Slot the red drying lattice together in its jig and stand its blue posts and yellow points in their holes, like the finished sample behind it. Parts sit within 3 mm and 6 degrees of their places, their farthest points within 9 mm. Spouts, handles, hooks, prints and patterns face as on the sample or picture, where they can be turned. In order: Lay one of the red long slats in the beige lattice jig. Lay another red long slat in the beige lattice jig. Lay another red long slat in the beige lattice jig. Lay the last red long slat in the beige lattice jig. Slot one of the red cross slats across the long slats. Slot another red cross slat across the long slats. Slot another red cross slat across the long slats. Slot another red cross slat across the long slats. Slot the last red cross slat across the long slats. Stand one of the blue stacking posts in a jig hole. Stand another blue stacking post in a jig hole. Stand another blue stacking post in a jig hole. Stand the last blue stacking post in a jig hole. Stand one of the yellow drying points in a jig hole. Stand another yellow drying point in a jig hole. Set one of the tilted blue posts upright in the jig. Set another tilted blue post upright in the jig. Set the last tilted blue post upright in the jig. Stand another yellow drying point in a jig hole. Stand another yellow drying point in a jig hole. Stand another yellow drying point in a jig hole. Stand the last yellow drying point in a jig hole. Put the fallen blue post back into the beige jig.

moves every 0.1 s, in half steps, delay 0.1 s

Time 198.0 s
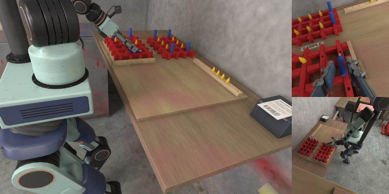C536 R491581463570567527536500407030e421457409

hold
hold
hold
R500500500500500500470
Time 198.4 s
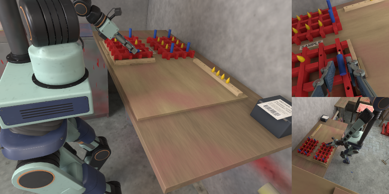C536 R491583463570567527536500407030e420458411

hold
hold
hold
hold
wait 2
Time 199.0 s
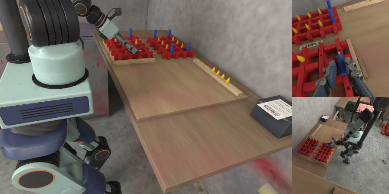C536 R491583463570567527536500407016e420458411

hold
hold
Re516494502
Re529492502
